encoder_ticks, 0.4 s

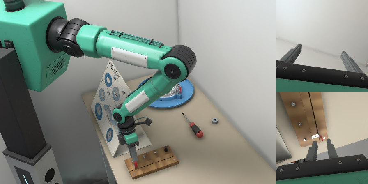R joints 24 87 -114 133 12 -56 -54, 43 -443 92, -16 -19 -97, -65 -72 25, 26. L joints -13 6 -31 129 69 -23 29, 412 -60 407, 57 -78 27, 14 -23 -96, 110. Torso joints 897. Base. Camera -864 -1083 1202, 69 44 -58, 47 -88 -10
2320,3043,756,3557,2179,1406,1431,26,1901,2116,1693,3516,2830,1783,2373,110,897,0,0,2048

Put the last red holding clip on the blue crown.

2315,3030,755,3536,2173,1415,1435,26,1901,2116,1693,3516,2830,1783,2373,110,897,0,0,2048
